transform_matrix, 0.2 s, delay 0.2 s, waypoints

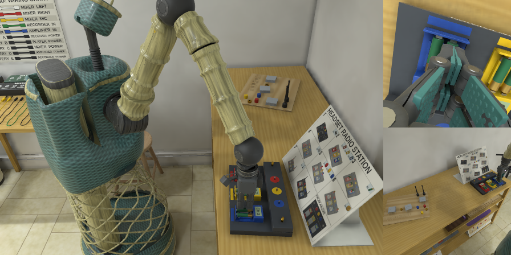R 225 -762 68, 0 0 -100, 63 78 0, 0. Base. Camera -295 -1299 901, 43 70 -57, 83 -55 -5
matrix: -0.779 0.627 -0.002 0.225 0.627 0.779 0.001 -0.762 0.002 -0.001 -1.000 0.068; gripper: 0.000
base: 0.000 0.000 0.000

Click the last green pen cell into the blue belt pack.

matrix: -0.779 0.628 -0.003 0.225 0.628 0.779 -0.001 -0.762 0.002 -0.002 -1.000 0.057
